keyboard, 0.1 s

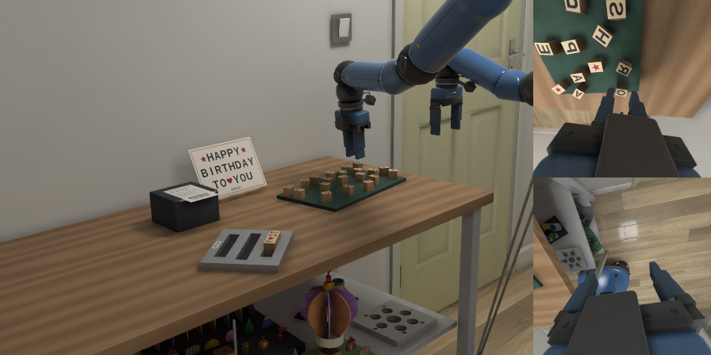R 516 408 1910, 0 100 0, 75 0 66, 94. L 230 442 1784, 9 99 6, -56 0 83, 28. Base. Camera 505, -1 27 96, 100 4 0

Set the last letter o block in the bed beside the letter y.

L> f7
